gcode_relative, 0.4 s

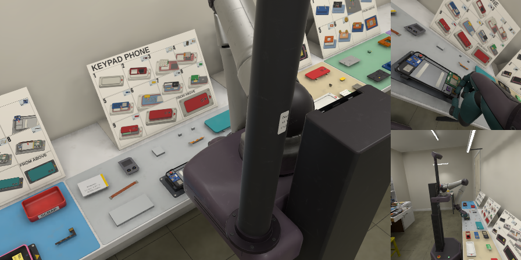R 349 -76 27, 0 0 -100, 99 -10 0, 3, tips 17 34 106, 18 61 108, 6 44 74, -10 40 66, -22 39 60. Base. Camera -321 424 904, 64 -40 -66, -55 -84 -2

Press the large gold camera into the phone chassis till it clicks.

G91 G1 X-0.6 Y-0.3 Z-1.5 A0.1 B0.1 C0.1 S3.2
